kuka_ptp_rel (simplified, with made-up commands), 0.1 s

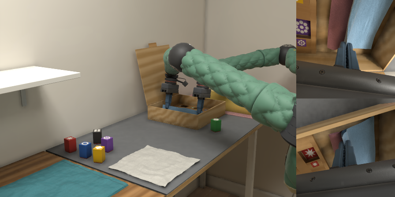R joints 109 56 -108 117 -76 72 -122, 688 -220 59, 0 22 -97, 0 97 22, 2. L joints 109 -10 -122 57 -61 84 -123, 885 -220 58, 0 22 -97, 0 97 22, 2. Torso joints 461. Base. Camera -121 1277 564, 59 -77 -25, -80 -60 -1

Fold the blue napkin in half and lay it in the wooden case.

R: PTP_REL {A1 -0.48, A2 0.68, A3 -0.05, A4 -0.03, A5 0.01, A6 -0.62, A7 -0.78}
R: GRIP(5.4)
L: PTP_REL {A1 -0.91, A2 -0.52, A3 0.69, A4 -0.97, A5 -1.17, A6 0.92, A7 0.11}
L: GRIP(5.5)
